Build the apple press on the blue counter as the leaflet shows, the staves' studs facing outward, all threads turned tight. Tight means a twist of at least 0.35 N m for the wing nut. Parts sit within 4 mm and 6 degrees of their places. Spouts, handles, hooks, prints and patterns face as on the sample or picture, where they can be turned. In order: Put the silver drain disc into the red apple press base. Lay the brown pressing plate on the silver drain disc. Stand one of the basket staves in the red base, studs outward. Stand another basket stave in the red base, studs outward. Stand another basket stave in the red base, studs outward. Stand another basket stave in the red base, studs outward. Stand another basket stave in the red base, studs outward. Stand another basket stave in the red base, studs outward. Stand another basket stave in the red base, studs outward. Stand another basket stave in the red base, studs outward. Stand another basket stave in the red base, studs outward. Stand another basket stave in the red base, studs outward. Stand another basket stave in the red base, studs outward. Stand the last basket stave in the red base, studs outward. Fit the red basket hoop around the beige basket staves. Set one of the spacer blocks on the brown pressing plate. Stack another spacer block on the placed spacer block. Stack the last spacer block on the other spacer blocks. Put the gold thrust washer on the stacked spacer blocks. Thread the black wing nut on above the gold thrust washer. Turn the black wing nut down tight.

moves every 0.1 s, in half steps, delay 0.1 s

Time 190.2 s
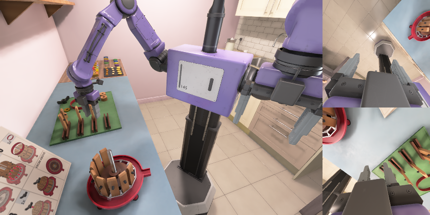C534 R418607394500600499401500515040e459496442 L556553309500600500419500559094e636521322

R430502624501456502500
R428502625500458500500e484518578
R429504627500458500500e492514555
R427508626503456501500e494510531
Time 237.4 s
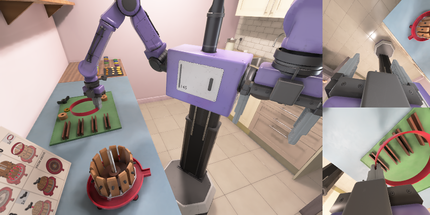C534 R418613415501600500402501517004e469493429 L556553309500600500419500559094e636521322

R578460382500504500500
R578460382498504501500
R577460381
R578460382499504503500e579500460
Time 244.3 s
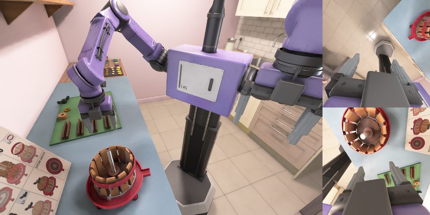C534 R447594353498599510403500475073e455505423 L557553309500600500419500559094e636521322

R391542596509458504500e447532573
R392540598509458504500e453534575
R392538598509458504500e456538577
R393540595507458505500e461542577
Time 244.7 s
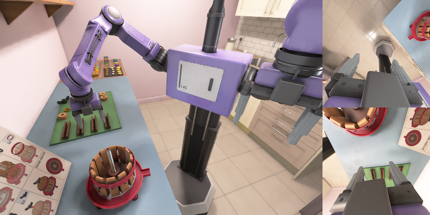C534 R427601371492599514414501450073e443512439 L556553309500600500419500559094e636521322

R392538593507458505500e465546580
R392538593506458506500e469548579
R393538595507458508500e475550581
R393540595507458508500e477556582
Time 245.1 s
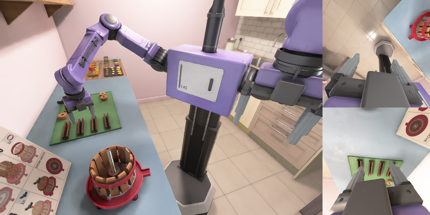C534 R411607384487598515426501432073e439518449 L556553309500600500419500559094e636521322

R392540593507458508500e483562583
R392538593505458509500
R389540592505458509500
R391538591505458509500
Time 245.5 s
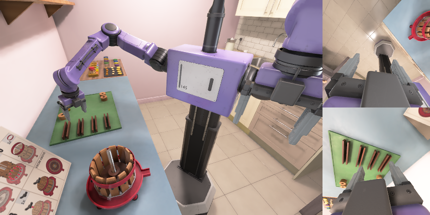C534 R391614402479597513447500415073e435531466 L556553309500600500419500559094e636521322

R389538592505460509500e500578569
R391538591503460510500e504578564
R392540593503460510500e508578560
R391540591503458510500e510568547
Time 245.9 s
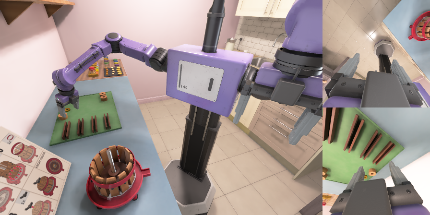C534 R375619415473596510466500406073e435540474 L556553309500600500419500559094e636521322

R391538591503458510500e508562535
R391538591501458511500
R393542590500458509500
R397546586500460509500
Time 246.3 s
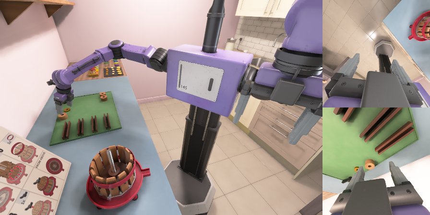C534 R358626430467594504489500401073e436550481 L556553309500600500419500559094e636521322

R415548569500464509500
R438546544500472509500
R464532522
hold
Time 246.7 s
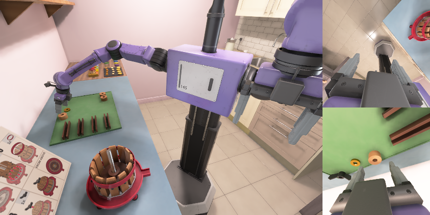C534 R344635441464593497510500400073e434550475 L556553309500600500419500559094e636521322

R494504501499498503500
hold
R500500500
hold
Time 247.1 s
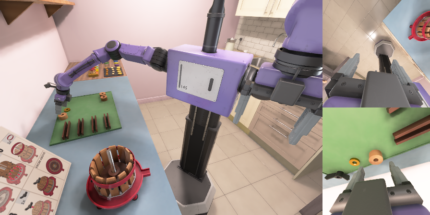C534 R343636441463593496511500401073e434550475 L557553309500600500419500559094e636521322

R499512498
R499532498
R497552499
R497562499
R498560501
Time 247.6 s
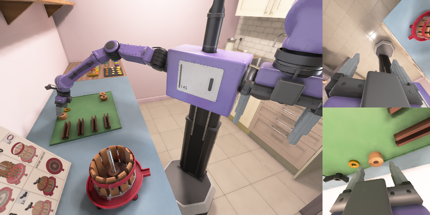C534 R343641441463593496511500401073e432551470 L557553309500600500419500559094e636521322

R500548500
R502532499498500501492
R500516500
hold
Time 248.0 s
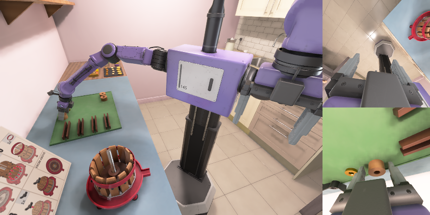C534 R343649441463593496511500401066e431553467 L556553309500600500419500559094e636521322

R500502500
hold
R500500500500500500460
R500500500500500500460
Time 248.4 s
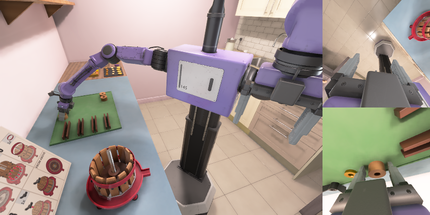C534 R343649441462593496511500401051e431554466 L556553309500600500419500559094e636521322

R500500500500500500490
R500500500500500500490
R500500500500500500490
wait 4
R507474496
R517450486
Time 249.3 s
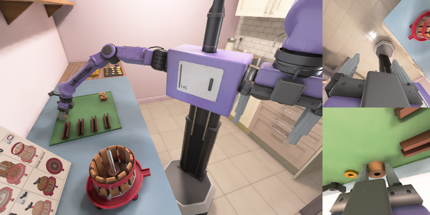C534 R343649441462593496511500401048e431554466 L556553309500600500419500559094e636521322

R543432462
R570432440e530484573
R588440420e532506574
R596446409e530538566
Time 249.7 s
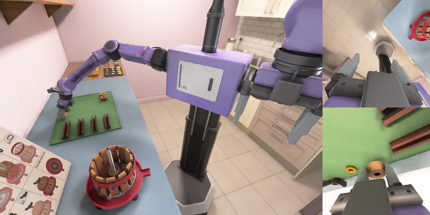C534 R348641437462593496511500401048e434549474 L556553309500600500419500559094e636521322

R597452404e524556551
R598452406e516550532
R599452407e506520510
R597450408e494482494
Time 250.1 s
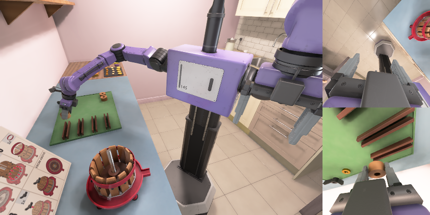C534 R366631420462592496511500401048e438557484 L556553309500600500419500559094e636521322

R600452409e486452476
R599454407e483432461
R602456408
R601456406
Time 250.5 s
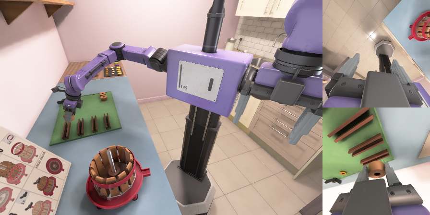C534 R380624406462592496510500401048e437551481 L557553309500600500419500559094e636521322

R601454406
R601454406
R601454406
R599456407
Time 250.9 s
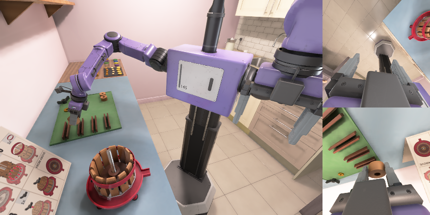C534 R396616391462592496511500401048e434536470 L556553309500600500419500559094e636521322

R600456409
R599454407
R599454407e526440403
R599454407e530446403
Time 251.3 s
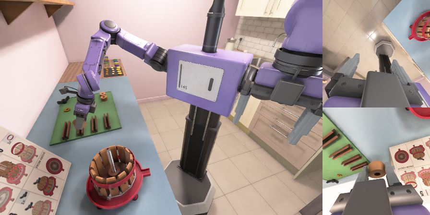C534 R413609376462592496510500401048e436523454 L556553309500600500419500559094e636521322

R599454407e535454404
R599454407e540456404
R599454407e545462405
R599454407e552466409
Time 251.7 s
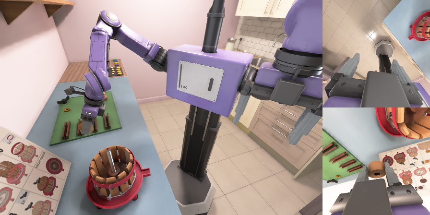C534 R431600359462592496510500401048e444513434 L556553309500600500419500559094e636521322

R597454408e556472411
R597454408e559478414
R599458407e563486412
R597468411
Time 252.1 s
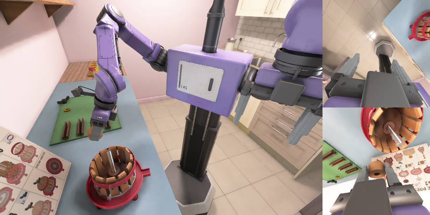C534 R447593343462592496510500401048e454508419 L556553309500600500419500559094e636521322

R575498430
R548522455
R520530479
R506518494
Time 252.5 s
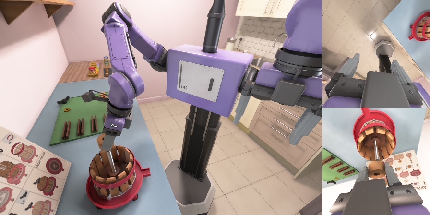C534 R460592332462592496511500401048e461509409 L557553309500600500419500559094e636521322

R500506500
hold
hold
hold
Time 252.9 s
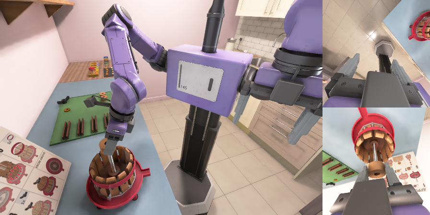C534 R460594332462593496511500401048e461510408 L556553309500600500419500559094e636521322

R498506501502500499500
R496512500
R497518502
R498524501
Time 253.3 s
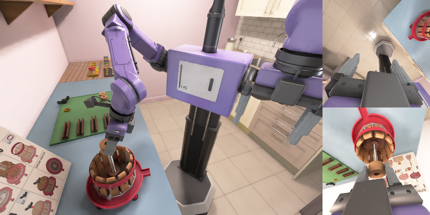C534 R460595332463593496511500401048e460510408 L556553309500600500419500559094e636521322

R500542500
R502560499e491526480
R502576499
R502580499
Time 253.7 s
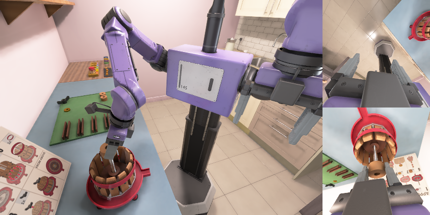C534 R460602332463593497510501401048e459514405 L557553309500600500419500559094e636521322

R503582501
R503582501
R503580501
R502578499e497540474
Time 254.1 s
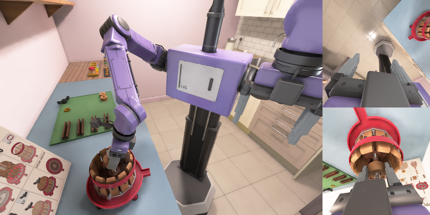C534 R459616332463593497510501401048e459520400 L556553309500600500419500559094e636521322

R502560499
R502538499
hold
hold
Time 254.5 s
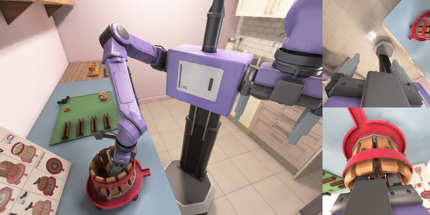C534 R459625332463593497510501401048e459524397 L556553309500600500419500559094e636521322

R503502501
hold
hold
R503502501502500499510
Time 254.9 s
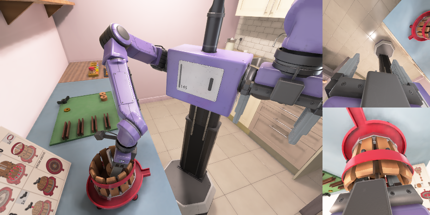C534 R459626332462593496511500401048e459524397 L556553309500600500419500559094e636521322

R503502501502500499509
hold
hold
hold
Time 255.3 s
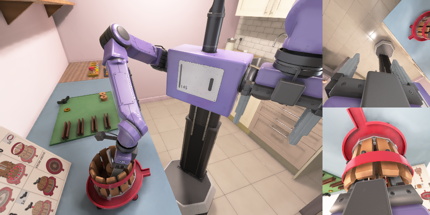C534 R460626331463593497511501401057e459524397 L557553309500600500419500559094e636521322

hold
hold
R502476499501500497500
R506448499501500493500
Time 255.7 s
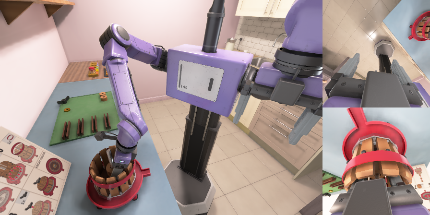C534 R460626332463593497511501401057e459524397 L556553309500600500419500559094e636521322

R514416492500500484500
R527400487502500476500e482474538
R546404467504500470500e490488519
R566422451505500468500e503506494
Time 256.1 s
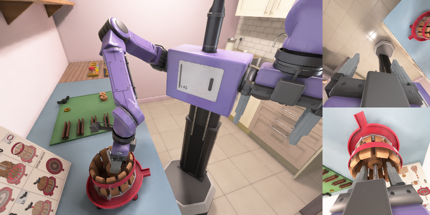C534 R464611330474596498511500401057e457519402 L557553309500600500419500559094e636521322

R584458434503500469500e521524463
R594492426503500469500
R588532432503500469500
R571560444502500471500
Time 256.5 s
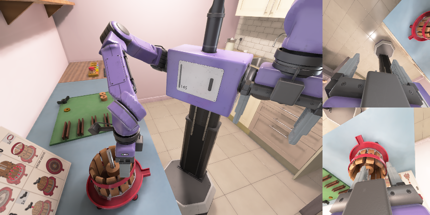C534 R476606320489599499511501401057e460522398 L557553309500600500419500559094e636521322

R545574466
R521570484
R501548497
R491524505
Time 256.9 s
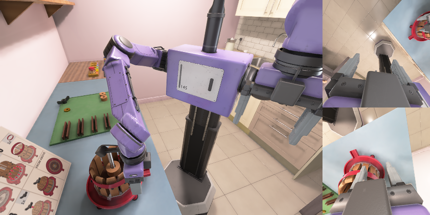C534 R484617314500600501511501401057e463532390 L556553309500600500419500559094e636521322

R490508506
R488502507
R490500503
R492500502
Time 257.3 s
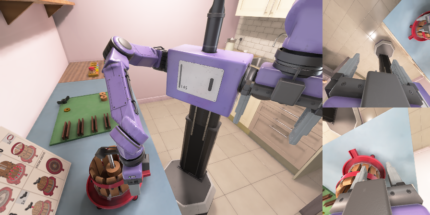C534 R482619315500600500511500401057e462533390 L557553309500600500419500559094e636521322

hold
hold
hold
R498500501
hold
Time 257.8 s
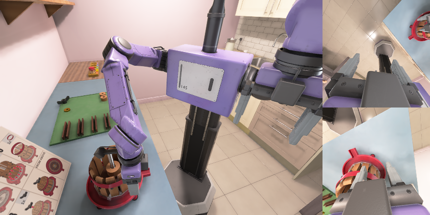C534 R481619315500600500511500401057e462533391 L557553309500600500419500559094e636521322

hold
R498500501
hold
R497500502
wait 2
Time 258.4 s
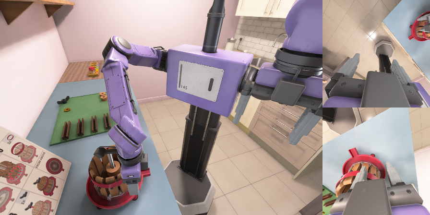C534 R481619315500600500511500401057e461533391 L557553309500600500419500559094e636521322

hold
R500472500
R498444505500502500500e496474514
R490414524499508503500e487448535
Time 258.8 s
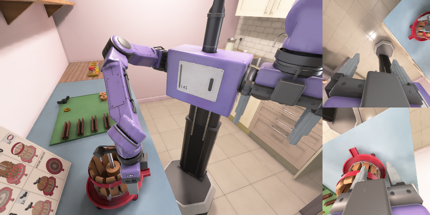C534 R481617315500600500511500401057e461533391 L556553309500600500419500559094e636521322

R483410544500516504500e484432548
R485432543500516504500e506422540
R491462528501510502500e539426520
Re566434499
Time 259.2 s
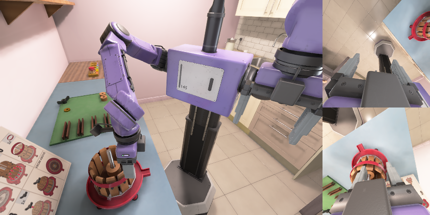C534 R479603321498600500503500400057e461520398 L556553309500600500419500559094e636521322

Re580442491
Re587448488
Re592458487
Re593466486
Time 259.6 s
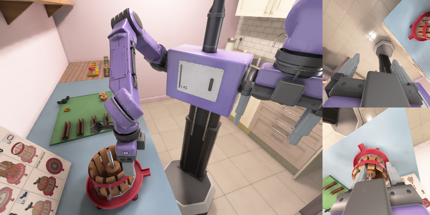C534 R479603321498600500503501400057e471513397 L557553308500600500419500559094e636521322

Re593476486
R489496522499506503516
R473494561500514504500
R458494600500524504500
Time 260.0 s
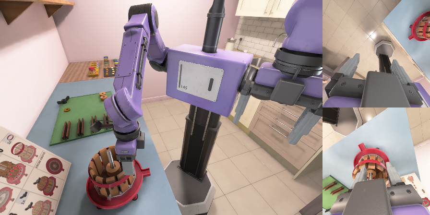C534 R477603324496600500500500400057e487506396 L557553308500600500419500559094e636521322

R449500625501528506500
R447508633501530506500
R447516633501530506500
R447520631502530508500
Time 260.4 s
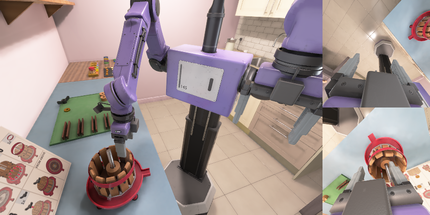C534 R468603345493600501484500401073e487496408 L556553309500600500419500559094e636521322

R449522630504530507500
R447522631504528507500
R447522631504528507500
R447522633504528507500
